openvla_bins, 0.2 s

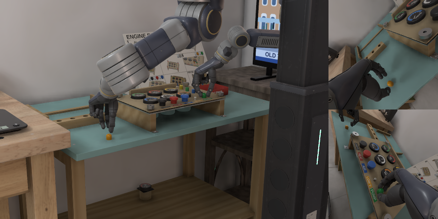R 148 -62 1704, -1 96 27, -97 -7 22, 10, tips 14 34 125, 25 59 126, 6 60 125, -10 40 64, -21 39 58. L -178 53 1470, -1 96 27, 45 25 -86, 30, tips 15 -24 125, 23 -70 126, 6 -69 125, -10 -40 66, -21 -39 59. Base. Camera 500, 1 -96 -27

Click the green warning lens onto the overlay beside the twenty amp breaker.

128 128 128 128 128 128 0 128 128 128 128 128 128 128 127 128 128 128 127 128 128 128 128 128 128 128 128 128 81 128 128 128 128 128 128 128 128 128 128 128 128 128 128 128 128 128 128
